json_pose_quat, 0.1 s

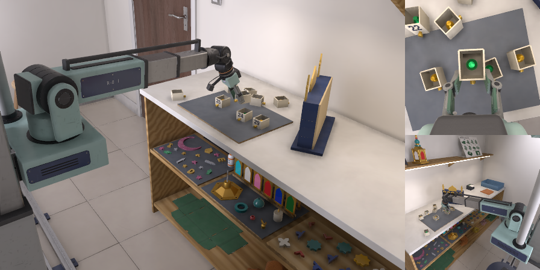R 853 105 90, 42 -8 -91, -19 -98 0, 45. Base. Camera -218 -1088 801, 52 70 -49, 81 -59 1
{"arm": {"position": [0.853, 0.105, 0.090], "rotation": [0.019, 0.972, -0.094, 0.215], "gripper": 0.045}, "base": [0.000, 0.000, 0.000]}

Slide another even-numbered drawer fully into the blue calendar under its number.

{"arm": {"position": [0.874, 0.061, 0.107], "rotation": [0.040, 0.957, -0.191, 0.213], "gripper": 0.040}}
